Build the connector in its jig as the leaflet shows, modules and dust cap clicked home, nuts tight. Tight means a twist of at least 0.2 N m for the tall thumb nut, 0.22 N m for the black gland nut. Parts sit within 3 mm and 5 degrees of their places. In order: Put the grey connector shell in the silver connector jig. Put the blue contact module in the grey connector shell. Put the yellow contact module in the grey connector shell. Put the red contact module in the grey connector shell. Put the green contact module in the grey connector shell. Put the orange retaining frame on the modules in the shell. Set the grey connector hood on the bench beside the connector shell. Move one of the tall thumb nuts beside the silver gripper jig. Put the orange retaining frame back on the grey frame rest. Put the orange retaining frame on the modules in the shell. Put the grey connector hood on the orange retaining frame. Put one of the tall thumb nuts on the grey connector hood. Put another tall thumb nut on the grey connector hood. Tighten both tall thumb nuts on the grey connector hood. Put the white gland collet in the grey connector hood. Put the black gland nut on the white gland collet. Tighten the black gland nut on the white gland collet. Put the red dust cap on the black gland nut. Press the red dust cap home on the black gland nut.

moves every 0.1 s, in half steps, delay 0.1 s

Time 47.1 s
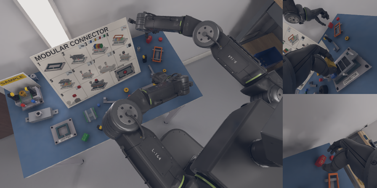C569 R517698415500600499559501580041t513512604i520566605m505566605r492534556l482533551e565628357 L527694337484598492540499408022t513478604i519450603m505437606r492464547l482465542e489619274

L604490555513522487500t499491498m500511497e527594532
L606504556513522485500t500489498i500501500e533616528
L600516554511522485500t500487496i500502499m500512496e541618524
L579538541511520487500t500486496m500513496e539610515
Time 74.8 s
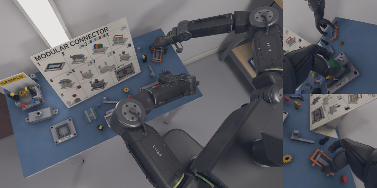C569 R528702388500600499401500515053t512506605i520572606m505572605r492534556l482533550e618628372 L534697339485599494543501410029t513482604i520440605m506440605r492465548l482466543e492628278

L492502493511500478500e469504473
L490502492511500480500
L492504493507500484500
L496506494506500489500
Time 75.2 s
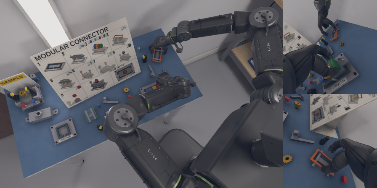C569 R528702388500600499401500515053t512506605i520572606m505572605r492534556l482533550e618628372 L533698338497600501543502410029t513482604i520440605m506440605r492465548l482466543e487629274

L497506497502500492500
L499502497
hold
hold
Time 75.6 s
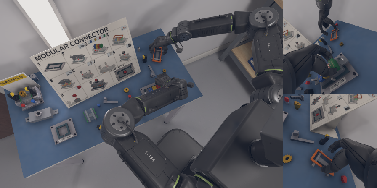C569 R528702388500600499401500515053t512506605i520572606m505572605r492534556l482533550e618628372 L532699338501600502543501410029t513482604i520440605m506440605r492465548l482466543e485630272

L501506498t501491499i499504500m500504499
L501510498t500494499i500502500m500502500r500501508l500501507
L499516496t502478494i499509498m499509497r500501506l500501505
L499520496t504464486i498517495m499516494r500500502l500500502
L499524496t505460482i498520494m499519492
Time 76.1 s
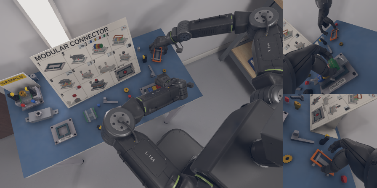C569 R528702387500600499401500515053t512506605i520572606m505572605r492534556l482533550e618628372 L532699338501600502543502410030t513482604i520440605m506440605r492467553l482467548e485631272

L501520498i498520493m499520492
L501520498r500500498l501499498
L499520497r500500498
L499520497r500500498
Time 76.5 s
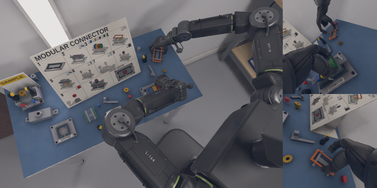C569 R528702387500600500401500515053t512506605i520572606m505572605r492534556l482533550e618628372 L533702338501600502543502410028t513480604i520440605m505440605r492466551l482466546e485633272

Lr500500498l500500498
hold
hold
R501508498 L499506497t503468487i499516496m500515495r499499499l500499499
R501518496 L499500497t501477493i499511498m500511497r500499499
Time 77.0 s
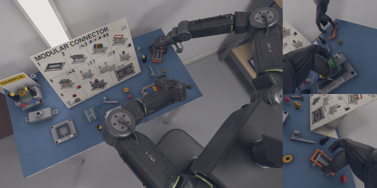C569 R528702387500600499401500515053t512506605i520572606m505572605r492534556l482533550e618628372 L533703338501600502543502410028t513480604i519440605m505440605r492466548l482466544e485634272

R501528496 Lt500492498i500504499m500504499r500499500l500501500
R501530496502500501500e491508501 L499498497t500501500i499500500m499500500r500501501l500501501
R501526496e489504501 L499488497i500499500m500499500r500501501
R501522496t500503500i500498500m500497500 L499470496m500499500
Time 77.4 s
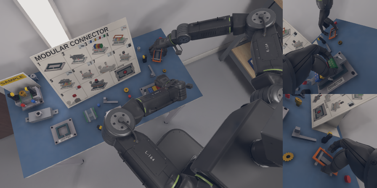C569 R529707387500600500401500515053t512506605i520572606m505572605r492534556l482533550e617630372 L532702338501600502543501410031t513483604i520439605m505439605r492466548l482466544e485633272

R499514496t500505500i500496500m500495500 L501446496500498500500t500500499i500498500m500498500
R501510496m500495500 L499426496499496502500t500503500i500495500m500495500e501438498
R501504496t500505500i500496500m500495500 L485408487499490502500t500511500i500489500m500490500r500500502l501501502e499406489
Rt500504500i500495500m500495500 L466402474499486502500t500511500i500490500m500490500r500499504l501502503e496382473
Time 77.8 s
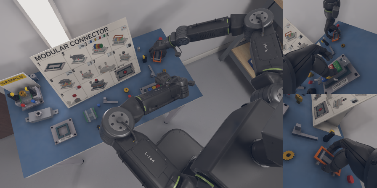C569 R528710387500600500401500514045t512510605i520569606m505568605r492534556l482533550e616630372 L532693338501600502544501410037t513485604i520436605m505436605r492466549l482466544e484628271

Rt500499500i500495500m500500499 L437422454500484500500t500507500i500494500m500494500l500501504e476402446
Rt500501500i500499500m500499500 L411450437498482499500r500500503l500500503e459432426
Rt501507499i500499499m500497499r500500499 L395478428498482499500l500500502e455444414
Rt501513499i500497499m500495499r500500497l500500498 L388490424496482501500r500500502e455458407
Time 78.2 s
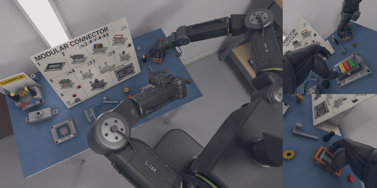C569 R529710387500600500401500514044t512509605i520566606m505567605r492534556l482533550e616630372 L521681330500600502553502415053t513494604i520428605m505428605r492466553l482467548e481611264

Rt501514498i499495499m500494499 L394496425497482501500l500500501e456474408
Rt501512499l501500498 L401498430497484501500r500500502l500500501e460490411
Rt501512499i499493500m500493499r500500498l501500498 L414502440497486501500e463498419
Rr500500498 L426506449497490501500
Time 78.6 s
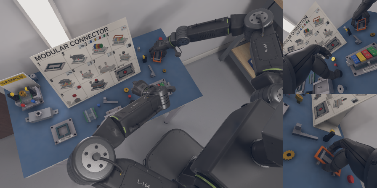C569 R529710387500600500401500514042t513512604i520566605m505566605r492534553l483533548e616630372 L503680319500600501561501421053t513494604i520428605m505428605r492466555l482467550e473606248

Rr500500498l500500498 L444510459498492499500e478518446
L459512470e481522460
Rt500513498i500494499r500500498l500500498 L478510482
L490506491
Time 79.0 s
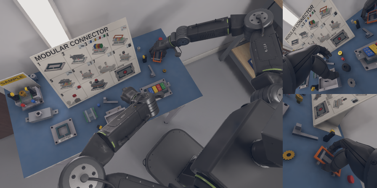C569 R529710387500600500401500514042t513511605i519566606m505566605r492534551l483533546e616630372 L494682312500600500564500423053t513494604i520428605m505428605r492466556l482467550e469608237

hold
Rr499501498l500501499
hold
hold
R501480496500502500500
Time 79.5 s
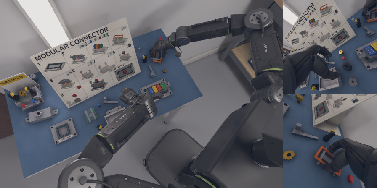C569 R529710387500600500401500514041t512512605i520566605m506566605r491535548l482534544e616630372 L493683312500600500564500423053t513494604i520428605m505428605r492466556l482467550e468609236

R501458496500504500500
R501428498500516500500r500501499l500501499
R501408498500528500500
R501398496500536500500e521454494
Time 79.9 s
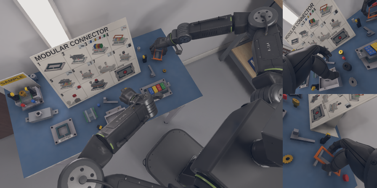C569 R529702387500600500402500520041t512512604i520566605m506566605r491535547l482534543e618628372 L493683312500600500564500423053t513494604i520428605m505428605r492466556l482467550e468609236

R501398496500538500500
R503408499500534500500
R504424499500530500500
R508454502500520500500
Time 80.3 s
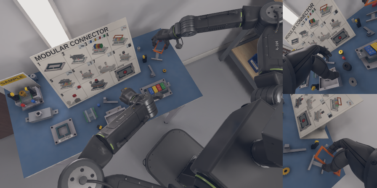C569 R529686387499600500408500540041t512512604i520566605m506566605r491535547l482535543e622621371 L493683312500600500564500423053t513494604i520428605m505428605r492466556l482467550e468609236

R510484501500512500500
hold
R506504500
hold
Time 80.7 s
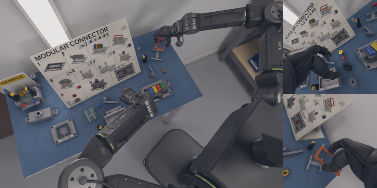C569 R530682388499600500412499547041t512512604i520566605m506566605r491535547l482535543e624620370 L493683312500600500564500423053t513494604i520428605m505428605r492466556l482467550e468609236

hold
hold
hold
B500504497
B500512491
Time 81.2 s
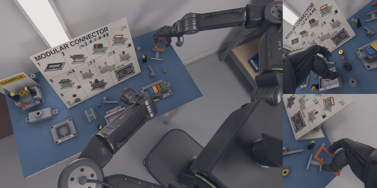C569 R530683388500600500412500547041t512512604i520566605m506566605r491535547l482535543e624620370 L493683312500600500564500423053t513494604i520428605m505428605r492466556l482467550e468609236

Rt502513498r500501500 B500521484
R494496492501502498500 L496498492500500500500 B500530478
R496496492 B501538472
B501545466
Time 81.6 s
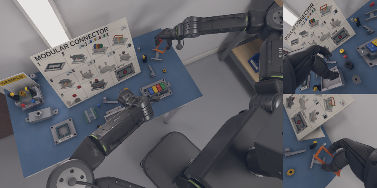C569 R531683383500600500414500552041t513512604i520566605m506566605r492536547l482535543e624620362 L490683309500600500560500420053t513494604i520428605m505428605r492466556l482467550e462609235

B501551461
R501498498 B502557457
B502562453
B502565450
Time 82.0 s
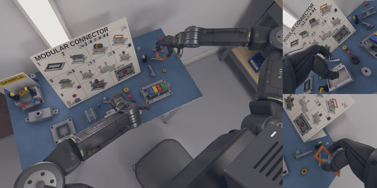C569 R532683373500600500422500562041t513512604i520566605m506566605r492536547l482535543e621620342 L482682305500600500550500413053t513494604i520428605m505428605r492466556l482467550e446609234

B502568449
B503570448
B503570447
B503569447
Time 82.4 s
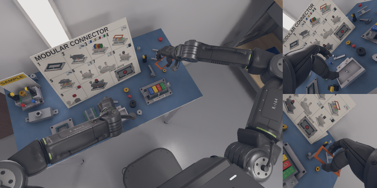C569 R531682359500600500432500574041t513512604i520566605m506566605r492536547l482535543e615620316 L471683300500600500535500406053t513494604i520428605m505428605r492466556l482467550e425609236

B502567449
Rt500513498 B502564451
B502561454
B502556458
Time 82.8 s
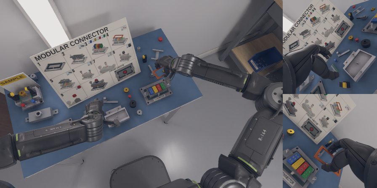C569 R529683347500600500444500583041t513512604i520566605m506566605r492536547l482535543e604620290 L460683297500600500521500402053t513494604i520428605m505428605r492466556l482467550e405609241

B501549463
B501542468
B500535473
B500527479
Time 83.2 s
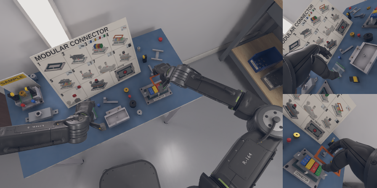C569 R525683338500600500454500589041t513512604i520566605m506566605r492536547l482535543e594620273 L451683296500600500510500401053t513494604i520428605m505428605r492466556l482467550e390609247

B500519486
B500510493
hold
hold
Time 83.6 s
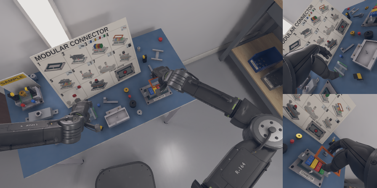C569 R524682335500600500457500590041t513512604i520566605m506566605r492536547l482535543e589620266 L449683296500600500506500400053t513494604i520428605m505428605r492466556l482467550e384609250

hold
hold
hold
R495482496 L480492498
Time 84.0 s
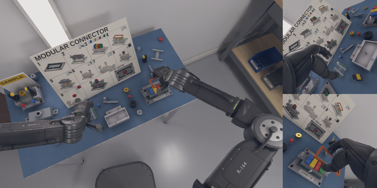C569 R524683336500600500457500590041t513512604i520566605m506566605r492536547l482535543e589620266 L450683296500600500506500400053t513494604i520428605m505428605r492466556l482467550e384609250

R495472496498500499500 L462486500500498500500
R492496493492502499500 L432486501500496500500
R486532491485504499500 L409490502500492500500
R487562494481504500500 L389496506500490500500e434508430
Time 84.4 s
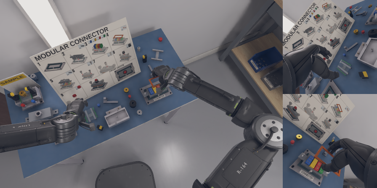C569 R524681335500600497457503590041t513512604i520566605m506566605r492536547l482535543e589619266 L442681296500600500508500400053t513494604i520428605m505428605r492466556l482467550e380608246

R492572498481504500500 L378498506500488500500e436510424
R496566499483502501500 L374500505500488500500
R501556498489502501500 L374498505500488500500e437536416
R501542498 L372500505500486500500e444542419
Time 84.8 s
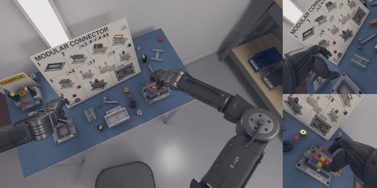C569 R522693334500599486459513590041t513512604i520566605m506566605r492536547l482535543e585622270 L422681298500600500514500401053t513494604i520428605m505428605r492466556l482467550e369610233

R501528498 L372500505500486500500e455534424
R499514497 L372500505502486501500e464534429
R499506497500500500500 L374504505501486503500e470538438
L387526505501486503500e478540453
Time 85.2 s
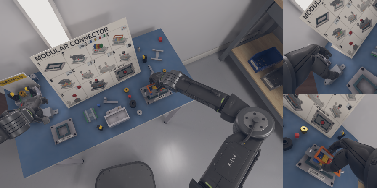C569 R522698334500599485459514590041t513512604i520566605m506566605r492536547l482535543e584624272 L400681299501600500522500402053t513494604i520428605m505428605r492466556l482467550e360617219

Rt499512499m499493498 L405548502499488502500e488532473
L437568500499490502500e496526494
L465576499500492500500e501526511
Rt501513498i500495499m500493498 L486572498e504522520
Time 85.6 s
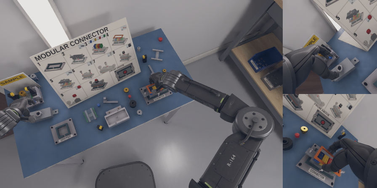C569 R522698334500599485459514590042t512511605i520565605m505565605r492536547l482535543e583624272 L385689300500600499529499404053t513494604i520428605m505428605r492466556l482467550e357623213

L496562499502498501500e503526516
Re497500503 L501546498e505524512
L503532499e501526509
L503516499e502514507
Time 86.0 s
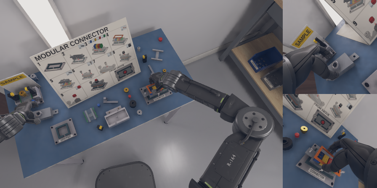C569 R522698334500599485459514590041t512511604i520565605m505565605r492536547l482535543e583624272 L384700300500600500530500405053t513494604i520428605m505428605r492466556l482467550e357627215

hold
hold
hold
hold
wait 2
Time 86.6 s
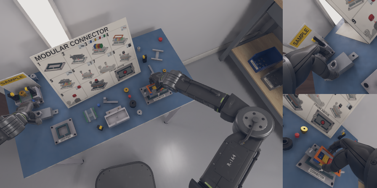C569 R522698334500599485459514590041t512511604i520565605m505565605r492536547l482535543e583624272 L384701300500600500530500405053t513494604i520428605m505428605r492466556l482467550e357629215

R504500499
L503498499
hold
hold
hold
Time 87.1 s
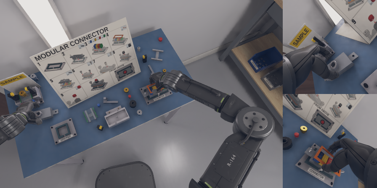C569 R523698335500599485459514590041t512511604i520565605m505565605r492536547l482535543e583624272 L384701300500600500530500405053t513494604i520428605m505428605r492466556l482467550e357629215

hold
R499500497501502498500
R499502497501502496500t502513498i499495500
R499504497
R501504498501500496500
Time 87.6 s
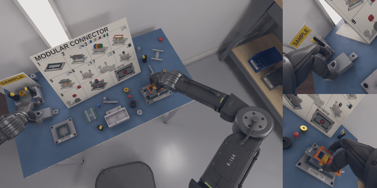C569 R522698335501599485460514591041t513511604i520566605m505565605r492536547l482535543e583624272 L384701300500600500530500405053t513494604i520428605m505428605r492466556l482467550e357629215

R499506496
hold
R498504493
R497502491501500498500
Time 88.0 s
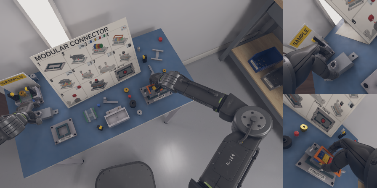C569 R522699334502599485461514591041t513512604i520566606m505565605r492536547l482535543e583624273 L384701300500600500530500405053t513494604i520428605m505428605r492466556l482467550e357629215

R497504491502498494500
R497502491505498491500
R500502494505496491500
R502502494504496493500
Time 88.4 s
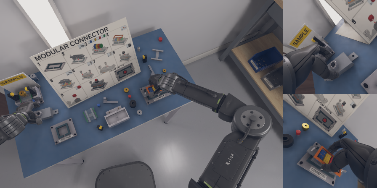C569 R522700333506599487460514591041t513512604i520566606m505566605r492536547l482535543e582624273 L384701300500600500530500405053t513494604i520428605m505428605r492466556l482467550e357629215

R502502492507496498500
R502502492510498501500
R504502493515500507500t500512498i500494499
R504502493518500508500
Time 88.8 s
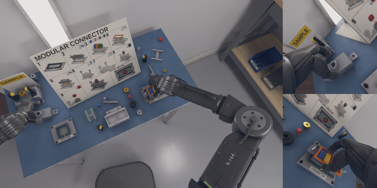C569 R522701333507599491459511590041t513512604i520566606m505566605r492536547l482535543e583624272 L384701300500600500530500405053t513494604i520428605m505428605r492466556l482467550e357629215

R504502495516500507500
R501502496511500506500
hold
R501500498
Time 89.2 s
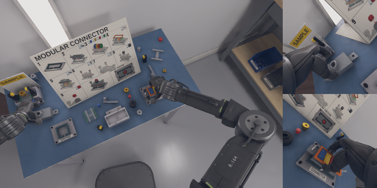C569 R522701333503600500458501591042t512512604i520566605m505566605r492536547l482535543e586626270 L384701300500600500530500405053t513494604i520428605m505428605r492466556l482467550e357629215

hold
hold
R501502498
R501506498
R500508500
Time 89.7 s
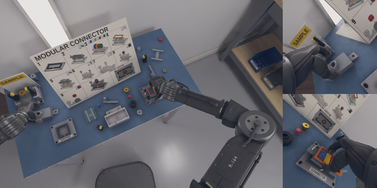C569 R522701333503600500458501591042t512512604i520566605m505566605r492536547l482535543e586627270 L384701300500600500530500405053t513494604i520428605m505428605r492466556l482467550e357629215

R500510500
R500510500e491498508
R501508498
R501504498
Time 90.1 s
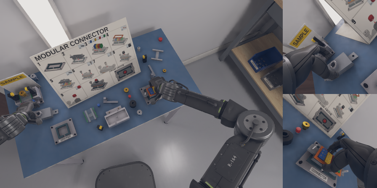C569 R522703333503600500459501591042t512512604i520566605m505566605r492536547l482535543e586627270 L384701300500600500530500405053t513494604i520428605m505428605r492466556l482467550e357629215

hold
hold
R501500498t501510500i499496500m500494499 L501508496
R501498498t500503500i500499500m500498500 L501520496
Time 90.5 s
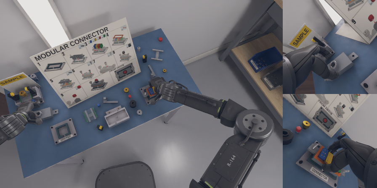C569 R522704333503600500458501591042t512512604i520566605m505566605r492536547l482535543e585627270 L384701300500600500530500405053t513494604i520428605m505428605r492466556l482467550e357629215

R501488498t500499500i500501500m500501500 L501528496
R501474498i500501500 L501530496
R501452498502498501500t500499500i500502500m500502500 L501528496500498500500
R499430497502496501500t500498500i500503500m500503500 L501524496t500496500i500503500m500503500
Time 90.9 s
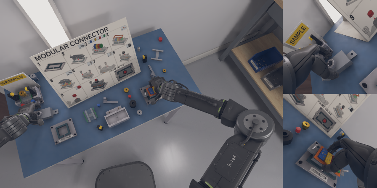C569 R522702333503600500459501591045t512510604i520567605m505567605r492536547l482535543e586626270 L384705300500600500530500405053t513494604i520428605m505428605r492466556l482467550e358630216

R492406493500494500500t500496500i500504500m500504500 L501516498t500494500i500505500m500505500
R478396484499490502500i500504500r500500501l500500501e506456487 L501510498
R447412468499488502500t500498500m500502500r500500503l501498502 Lt500495500i500505500m500505500
R418438454499486502500t501504500i500497500m500497500r500498508l501498507 Lt500496500i500505500m501500500
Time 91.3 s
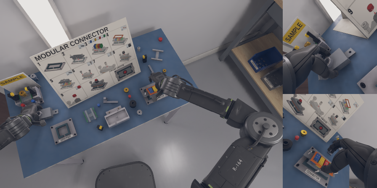C569 R521688332502600501456500590051t512507604i520571605m505571605r492536547l482535543e588621267 L384709300500600500531500405045t513489604i520432605m505432605r492466556l482467550e358632217

R395468442497486501500t501511500i500490500m500491500 Lt500497500i500501500m500501500
R388484438497488501500t501504500i500499500m500499500r500498505e446482541 Lt500489499i500504500m500505499r500500498l500500499
R390496439499488502500t500510499i499496499m500496499r500499500l500501500e440484543 L501500498t501481497i499508499m500510498l501500498
R398500444499488502500t500502500i500496500m500497500r500500501l500500501e438486541 Lt501479496i499510499m500510498r500500497
